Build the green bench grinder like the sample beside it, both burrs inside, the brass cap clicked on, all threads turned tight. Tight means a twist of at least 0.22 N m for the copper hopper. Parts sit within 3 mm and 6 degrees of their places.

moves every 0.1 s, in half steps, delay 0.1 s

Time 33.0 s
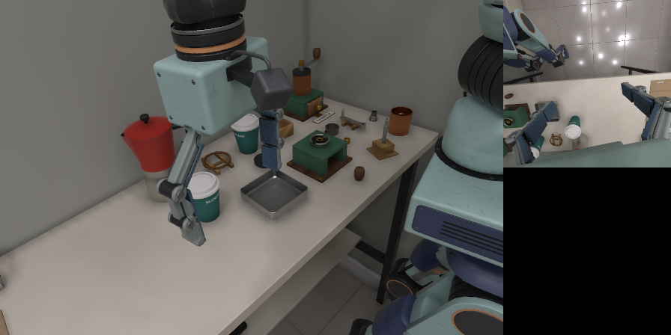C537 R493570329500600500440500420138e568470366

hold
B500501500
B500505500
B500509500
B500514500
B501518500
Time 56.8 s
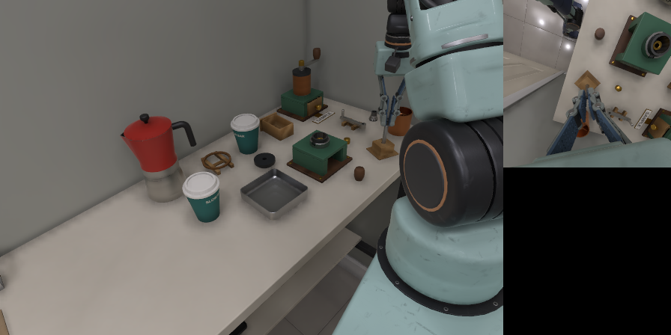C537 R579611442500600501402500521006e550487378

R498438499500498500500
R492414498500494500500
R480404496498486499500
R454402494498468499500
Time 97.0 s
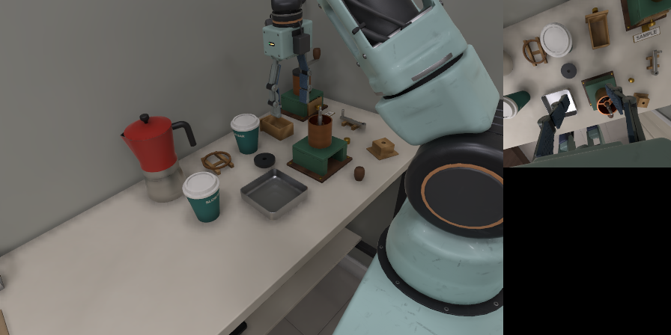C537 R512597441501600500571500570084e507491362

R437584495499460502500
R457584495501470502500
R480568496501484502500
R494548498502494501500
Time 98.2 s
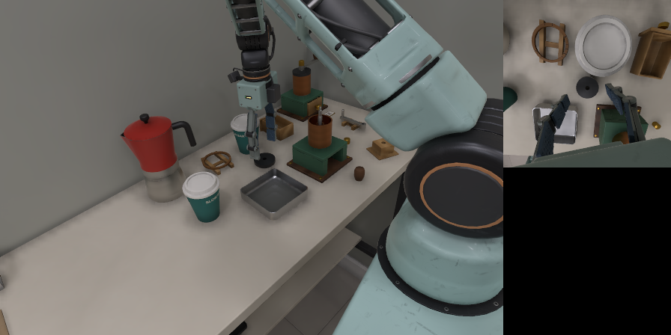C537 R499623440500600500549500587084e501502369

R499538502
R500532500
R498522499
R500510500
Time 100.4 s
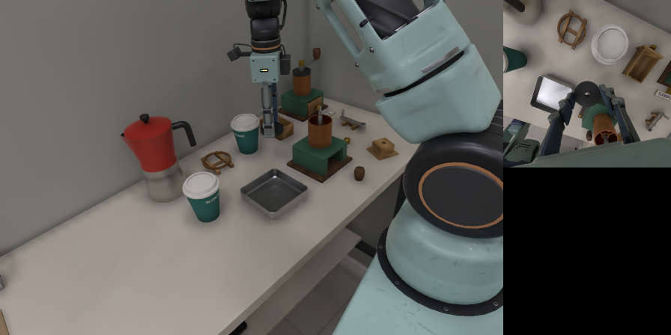C537 R508598437499600500505500600058e514486361

R564404494500430500500
R572414497500430500500
R576434498500434500500
R573462501501436498500
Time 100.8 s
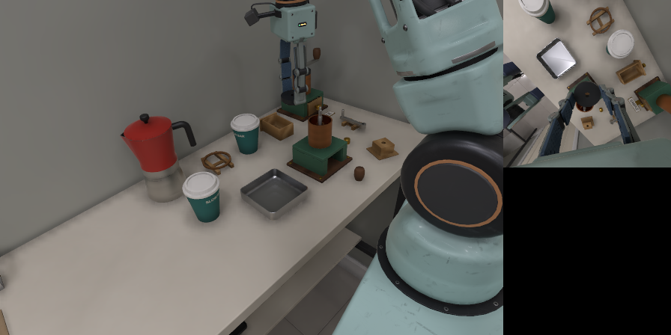C537 R524580436499600500455499589058e528477355

R565492501501444498500
R551522499498460499500
R534536500498476499500
R514540502
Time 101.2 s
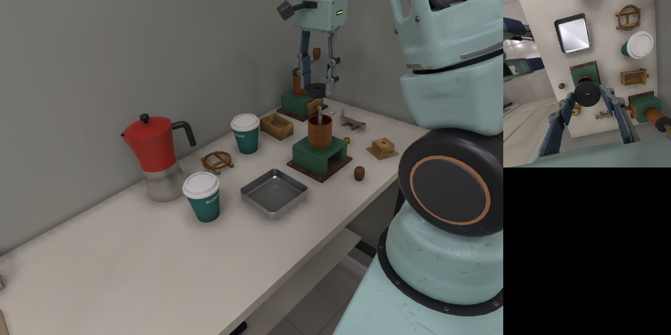C537 R535583437499600499429500570058e533477357

R502530501
hold
hold
hold
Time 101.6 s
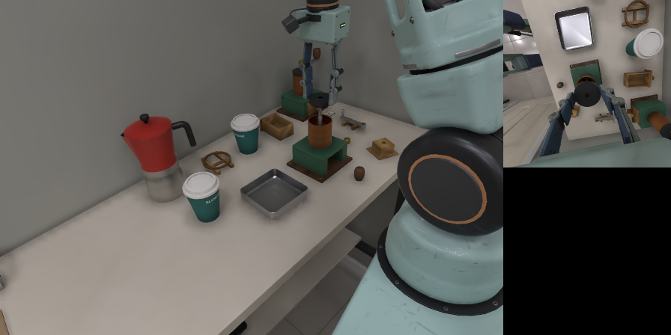C537 R536586437500600499428500570058e533477359

hold
hold
R499508496
R500518494502500501500
R499530498
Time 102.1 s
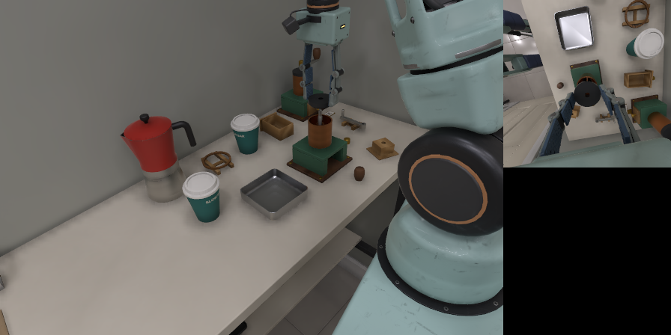C537 R536588436500600500428500570058e533477358

R500538500
R500540500
R500536500
R500528500
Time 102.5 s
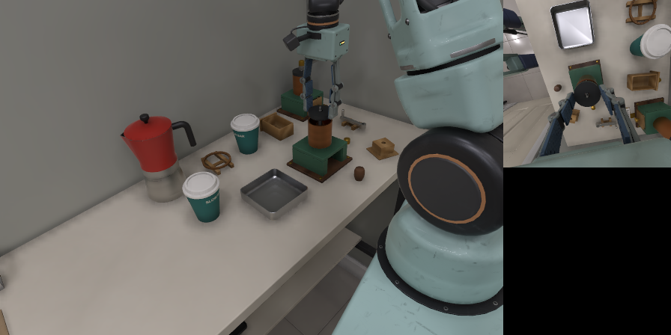C537 R535597436499600500428500570058e531480362

R500520500
hold
hold
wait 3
R500502500500500500514
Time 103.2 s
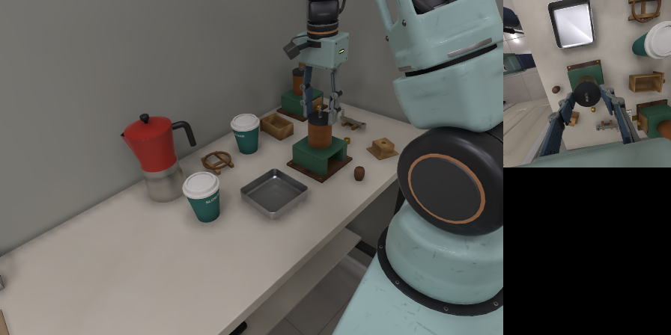C537 R535599436500600500428500570058e531480363

hold
R500502500
hold
hold
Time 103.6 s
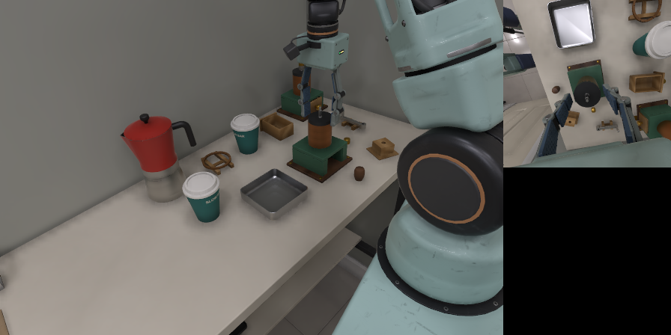C537 R536599436500600500428500570072e530480363

hold
R500482500
R503462503500498500500
R513452512500486500500
R526452525500470500500
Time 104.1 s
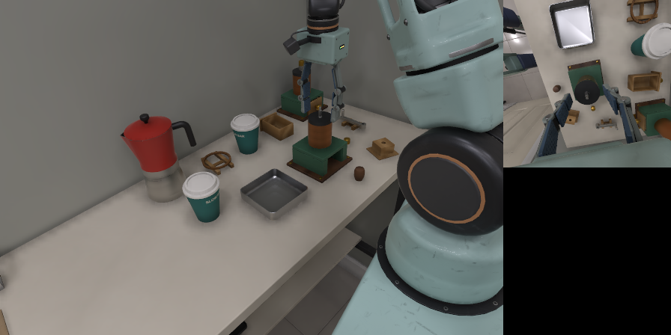C537 R536594436500600500427500568072e532479361

R547466544500450500500
R566484560500434500500
R575508571500424500500
R578528574500422500500
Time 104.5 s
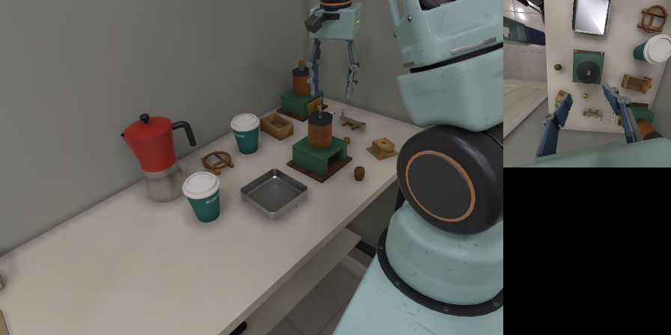C537 R547588447500600500406500533072e539483370

R579544572502422501500
R577554569502422501500
R572564566502422501500
R564572559504426501500
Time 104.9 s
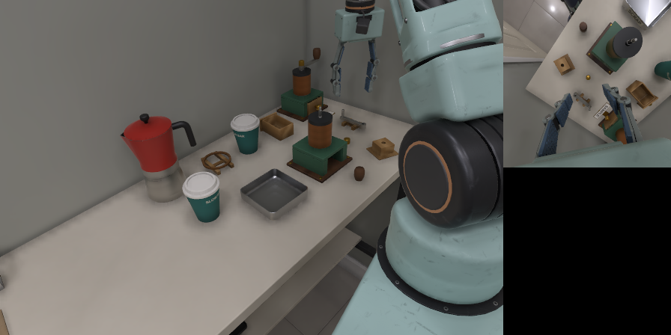C537 R564598463500600499403499474072e550495387

R547576544504440499500
R531574528502458499500
R512562514502478499500
R504546507
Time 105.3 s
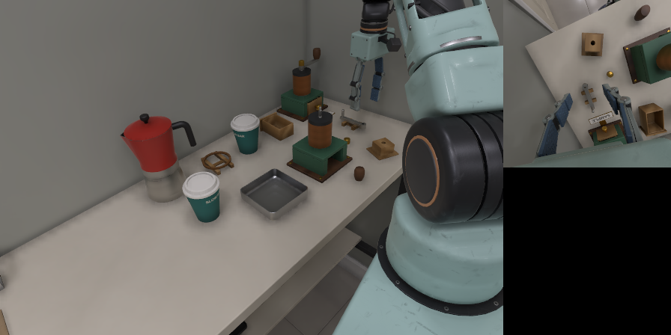C537 R574614471500600499421499438072e557506395

R500522500
hold
hold
R500500500500498500500
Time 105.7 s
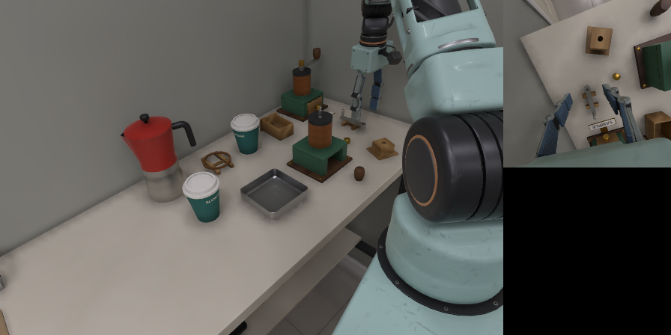C537 R574619472500600500422500438072e557507396

hold
R500500500500500500500
hold
hold
R500514500500500500472
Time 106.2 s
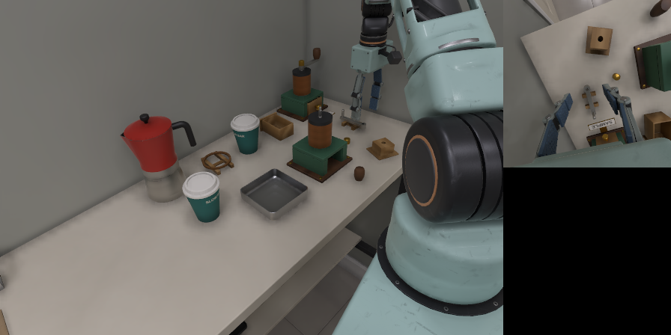C537 R574618472500600500422500437072e557507396

R502528501
R502538501
R500538500
R500532500
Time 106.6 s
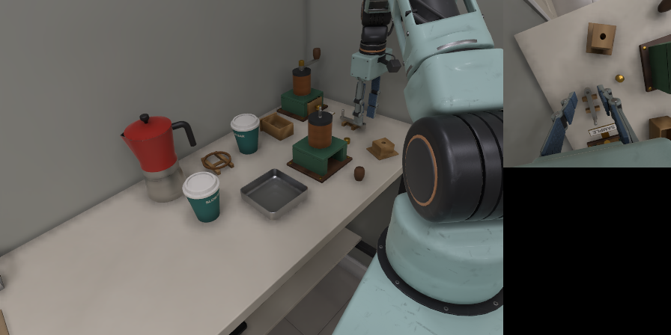C537 R574626472500600500422500437044e557511398

R499522502
R500512500
hold
hold
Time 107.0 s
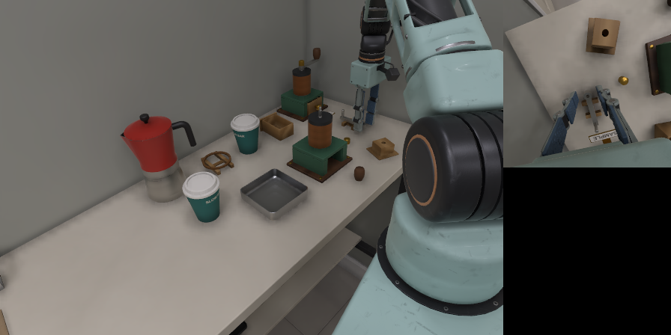C537 R574629472500600500422500437044e557512399

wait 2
R500500500500500500460
R500500500500500500460
R500500500500500500460
R500500500500500500462
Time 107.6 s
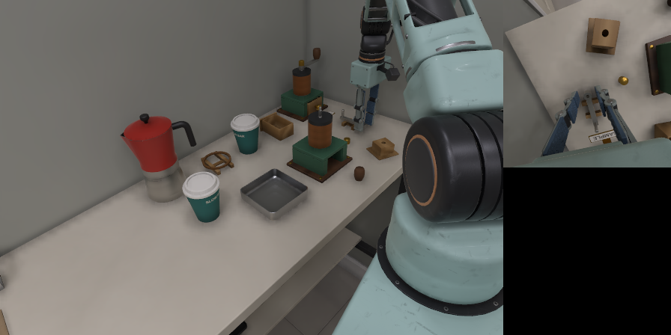C537 R574629472500600500422500437026e557512399

hold
hold
R498484499500502500500
R494454498500504500500
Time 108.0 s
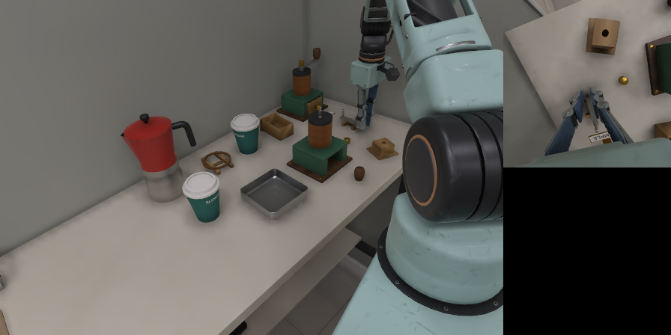C537 R574628472500600500422500438018e557512399

R486422490500514500500
R473400473500530500500e465436456
R460392461500550500500
R447392453498566499500
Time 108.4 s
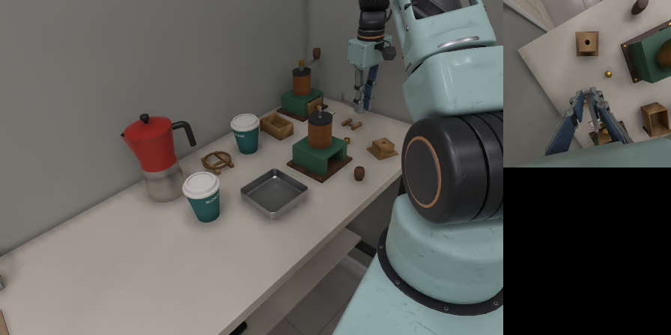C537 R568608467500600501410500457018e551498389

R441398447498576501500
R436406441498580501500
R430416435498580501500
R423426431496580501500
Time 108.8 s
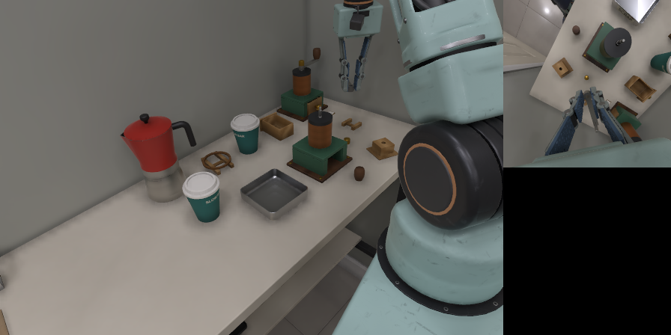C537 R555587454500600501401499514018e541484373

R422444428496580499500
R425468429498576499500
R436498441498564499500
R453526456498548501500
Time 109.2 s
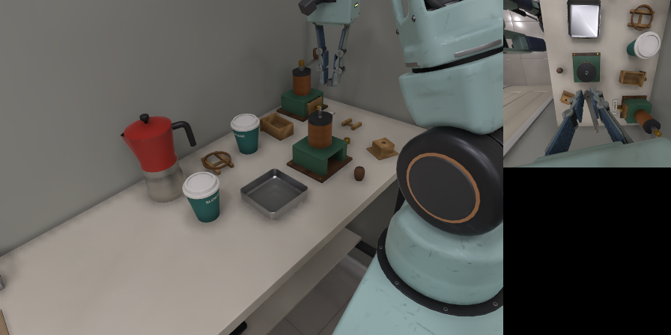C537 R539580439500600501423500564018e535476357

R472540477498530501500
R488540490
R497530497500502500500
R500514500
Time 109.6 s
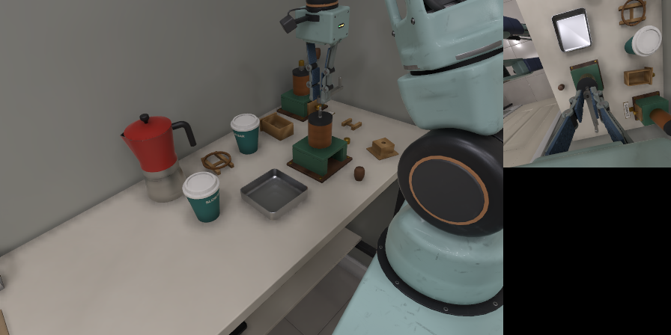C537 R535588436500600500432500574018e532477358

hold
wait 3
R500502500
R500504500502502499500
R500506500
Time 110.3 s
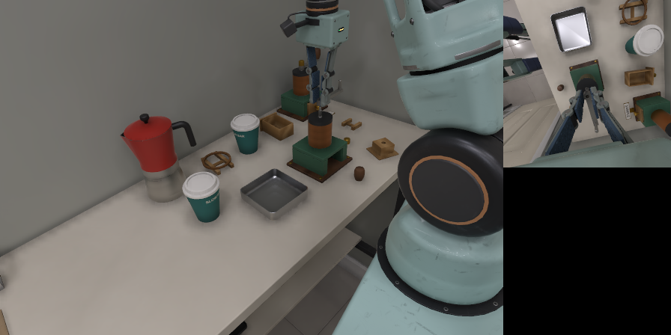C537 R535588436500600500433500574018e532477358

R500508500
R500510500
R500512500
R500512500
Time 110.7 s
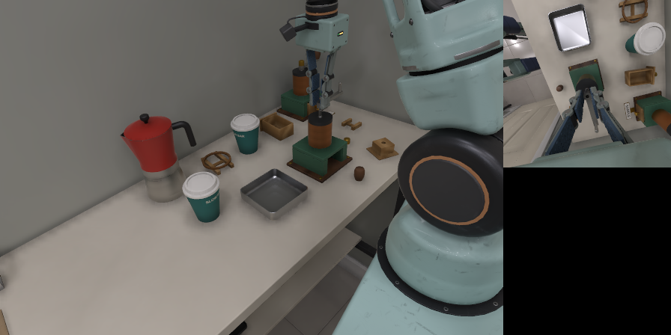C537 R535590436500600501433500574018e531478359

R500510500
R500510500
R500510500
R500510500
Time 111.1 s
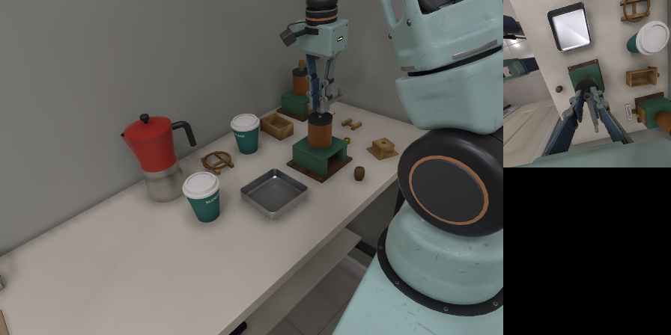C537 R535593436500600501433500574018e531479360

R500510500
R500510500
R500512500
R500510500
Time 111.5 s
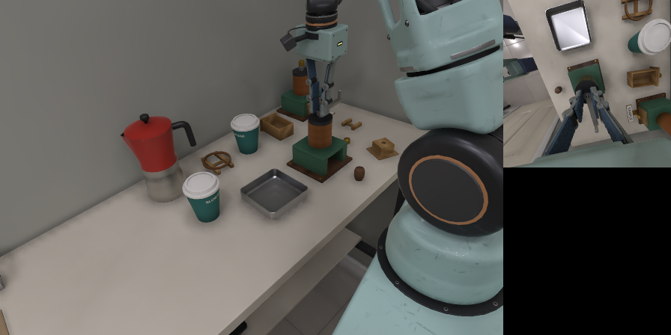C537 R535595436500600501433500574018e530479361

R500500500
hold
hold
hold
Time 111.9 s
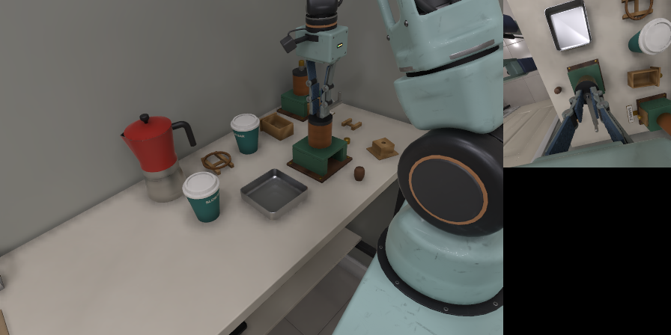C537 R535595436500600501433500574018e530479361

hold
hold
R500500500500500500514
hold
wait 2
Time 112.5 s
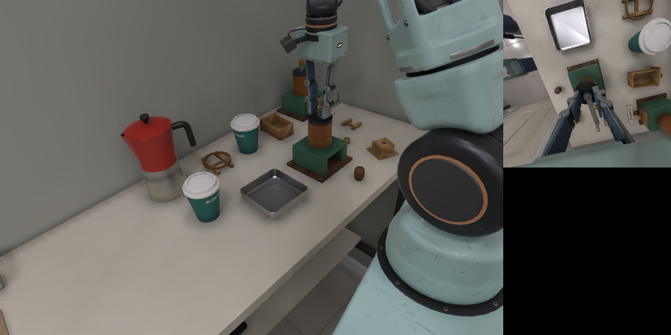C537 R535595436500600501433500574032e530479361

hold
hold
R500472500
R503444503
R519432514
